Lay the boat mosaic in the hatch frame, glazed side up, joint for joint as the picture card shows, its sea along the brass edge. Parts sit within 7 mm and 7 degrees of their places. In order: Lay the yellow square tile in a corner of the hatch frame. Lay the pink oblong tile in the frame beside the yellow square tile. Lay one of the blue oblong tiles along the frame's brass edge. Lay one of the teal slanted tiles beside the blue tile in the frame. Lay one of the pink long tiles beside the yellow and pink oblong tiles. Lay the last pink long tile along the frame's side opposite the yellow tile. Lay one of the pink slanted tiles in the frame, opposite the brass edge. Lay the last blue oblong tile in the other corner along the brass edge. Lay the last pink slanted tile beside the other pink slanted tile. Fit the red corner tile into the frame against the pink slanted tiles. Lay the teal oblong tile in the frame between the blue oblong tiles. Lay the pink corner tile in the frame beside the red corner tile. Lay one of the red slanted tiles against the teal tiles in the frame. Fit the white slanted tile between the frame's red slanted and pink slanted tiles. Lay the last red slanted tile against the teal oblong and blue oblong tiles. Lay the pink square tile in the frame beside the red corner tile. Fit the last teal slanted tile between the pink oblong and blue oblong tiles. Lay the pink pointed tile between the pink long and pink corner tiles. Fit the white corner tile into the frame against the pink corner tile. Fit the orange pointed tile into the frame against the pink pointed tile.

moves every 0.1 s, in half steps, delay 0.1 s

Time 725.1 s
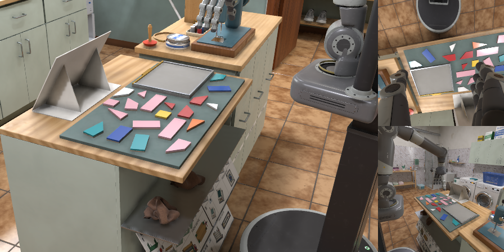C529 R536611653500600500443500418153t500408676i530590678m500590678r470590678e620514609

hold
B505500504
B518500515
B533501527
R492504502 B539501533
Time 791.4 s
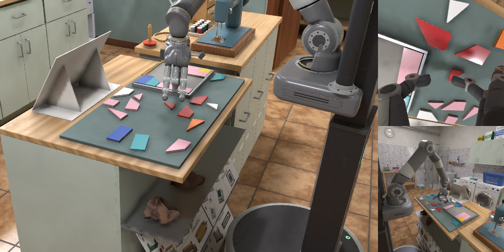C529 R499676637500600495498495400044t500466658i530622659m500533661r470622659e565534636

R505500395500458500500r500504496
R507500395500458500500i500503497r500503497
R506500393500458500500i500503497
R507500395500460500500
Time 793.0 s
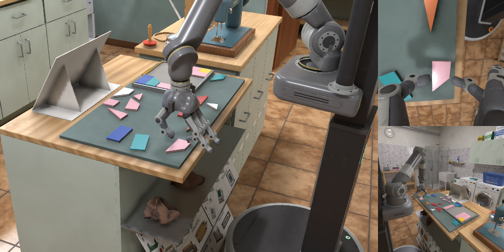C529 R504683555504600498589495456044t500466658i530616664m500533661r470617663e551541603

R500500500
R501500502500500500500i500506495
hold
R500502500
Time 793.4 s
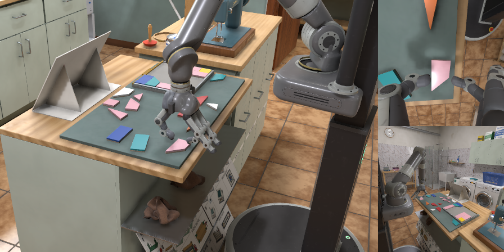C529 R504683554504600498590495456044t500466658i530616664m500533661r470625657e551542602

R500514500i500505496
R501526502i500505496e492512488
R501524502i500505496e492510488
R500514500i500504496
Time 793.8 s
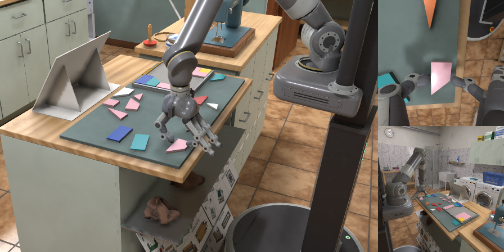C529 R504687555504600498590495456044t500466658i530621660m500533661r470625657e549543601

R500506500
hold
R500500500
hold
Rt500505500m500495500
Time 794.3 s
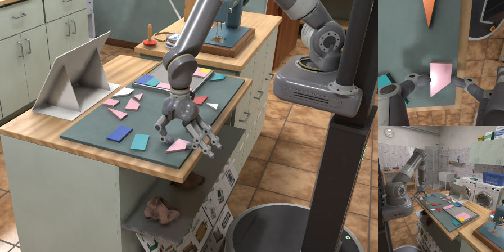C529 R504688554504600498590495456044t500466658i530624657m500533661r470625657e548544600

Rt500506500m500489500
Rm500494500
Rt500501499m500498498
Rt500502498i500495505m500497497r500497503
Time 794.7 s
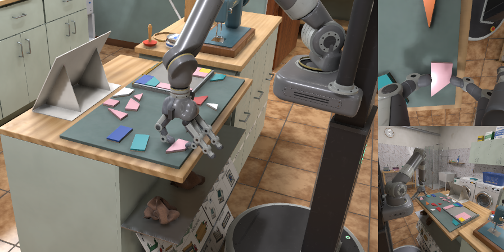C529 R504688554504600498590496456038t500468659i530624657m500530661r470625657e549544600

Ri500493506r500495505
Ri500493506m500497499r500494505
Ri500495504r500495504
Ri500495504r500497502
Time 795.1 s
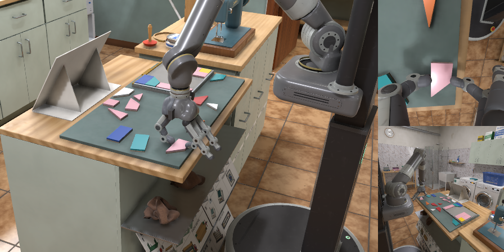C529 R504688554504600498590496456039t500468658i530618663m500530660r470618663e548544600

R501498502
hold
R500496500
hold
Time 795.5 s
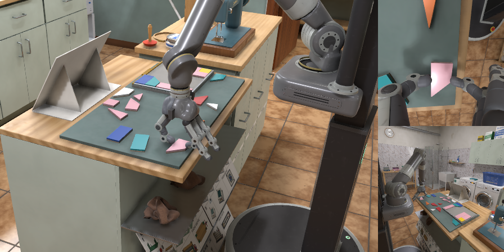C529 R504688555504600498590495456038t500468658i530614666m500530660r470612668e549544601

R500494500
R501490502
R502476514500510500500
R504460531500522500500
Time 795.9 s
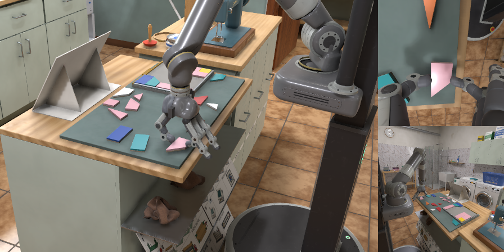C529 R504686555504600498589495455038t500468658i530614666m500530660r470611668e549543601

R505456551500536500500
R505462566500550500500
R504474582500560500500
R507484592500566500500
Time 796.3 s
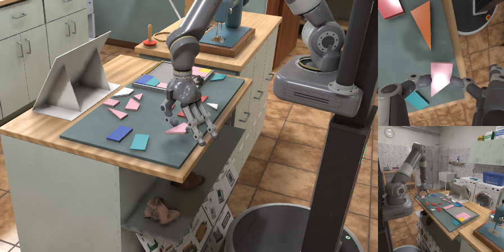C529 R505677567503600497570496429038t500468658i530614666m500530660r470611668e557536606

R508494596500570500500
R508498596501570497500
R508500596501570497500
R508498596500570500500
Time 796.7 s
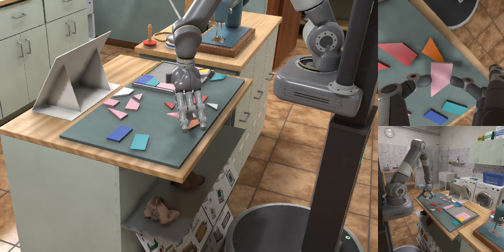C529 R506676589501600496523496403038t500468658i530614666m500530660r470611668e563530613

R508500596500568500500
R508500596502568499500
R508500596502568499500
R508498596502570499500
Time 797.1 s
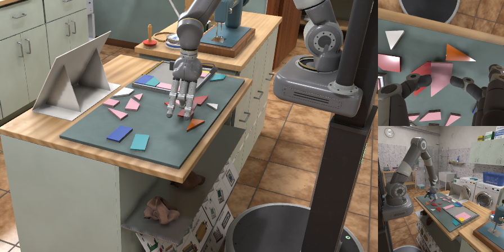C529 R508676610499600496470496405038t500468658i530614666m500530660r470611668e567528618

R508498596502570499500e510496511
R508500594501568502500e505498511
R508500594501568502500e502500514
R508500596502570499500
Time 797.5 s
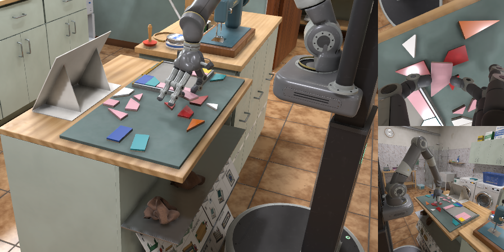C529 R510676631496600497425495434038t500468658i530614666m500530660r470611668e570527621

R508500596502570499500
R508500594500570500500
R508500594500568500500
R507502592502568499500
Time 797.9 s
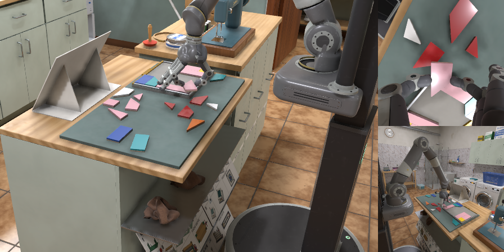C529 R512676653496600499401496484038t500468658i530614666m500530660r470611668e569528626

R507508583502562499500
R506510573501552502500
R505512556501540502500
R503510539502528499500
